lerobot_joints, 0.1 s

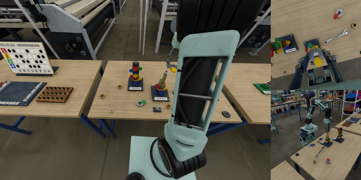R joints -21 22 -41 88 15 76 -22, 510 -84 1121, 0 0 -100, 0 -100 0, 55. Torso joints 357. Base. Camera -4 139 1487, 62 3 -78, 5 -100 0
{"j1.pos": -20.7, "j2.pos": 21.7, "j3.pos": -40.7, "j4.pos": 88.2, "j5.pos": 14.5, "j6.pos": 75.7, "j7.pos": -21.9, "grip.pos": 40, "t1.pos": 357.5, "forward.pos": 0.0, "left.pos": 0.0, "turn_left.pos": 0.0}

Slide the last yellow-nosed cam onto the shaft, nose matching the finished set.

{"j1.pos": -22.1, "j2.pos": 20.6, "j3.pos": -40.7, "j4.pos": 89.5, "j5.pos": 13.8, "j6.pos": 75.2, "j7.pos": -20.6, "grip.pos": 37, "t1.pos": 357.6, "forward.pos": 0.0, "left.pos": -0.2, "turn_left.pos": 0.0}
